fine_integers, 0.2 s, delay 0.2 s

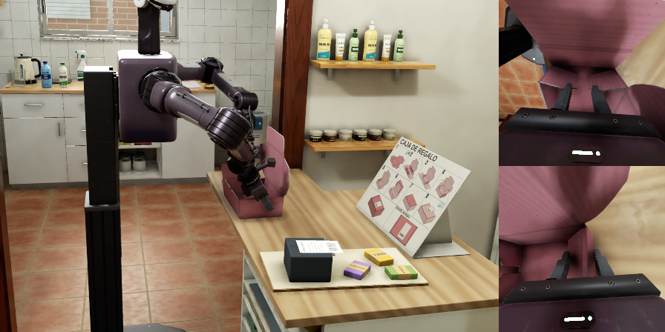R 434 -135 924, 55 26 -79, 8 -96 -26, 44. L 405 66 950, -2 -23 -97, 100 -2 -1, 37. Base. Camera -73 -1846 1583, 24 93 -29, 97 -24 4
43419,-13537,92361,-27433,-45,-8395,4443,40459,6557,94978,21201,20858,-2620,3672,0,0,0

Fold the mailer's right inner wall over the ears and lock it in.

43743,-13547,91251,-29951,-110,-9071,4228,40455,6749,94047,21507,21201,-3333,2611,2,-9,1
